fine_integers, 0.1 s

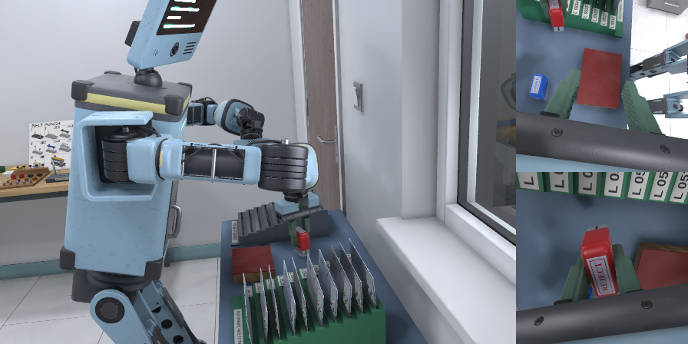R 408 -51 127, 3 1 -100, -95 -32 -3, 26. L 302 152 261, -6 -71 -70, -100 7 1, 50. Base. Camera 260 -1280 681, 4 96 -27, 99 -6 -8
40829,-5140,12714,-25344,18156,-330,2616,30204,15223,26126,16880,-17967,6967,5031,0,0,0

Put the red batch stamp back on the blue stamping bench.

41928,-2498,9915,-23857,20106,-86,0,28508,20230,27432,17276,-17789,7106,5031,-3,-1,0
